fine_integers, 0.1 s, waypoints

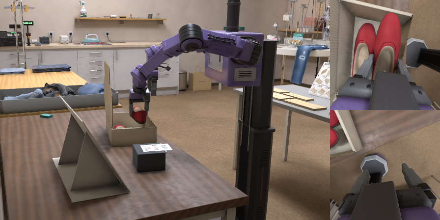R 399 -251 973, 1 -3 -100, -1 -100 3, 94. L 514 -4 918, 0 -31 -95, -100 0 0, 64. Base. Camera 810 1801 1379, -22 -95 -24, -97 23 2
39894,-25085,97328,31118,-85,145,9371,51382,-375,91811,20519,-20486,3205,6405,0,0,0

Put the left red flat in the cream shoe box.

39969,-25040,97316,31095,-47,333,9289,51394,-1280,86778,20609,-20464,3239,5500,2,-1,-4
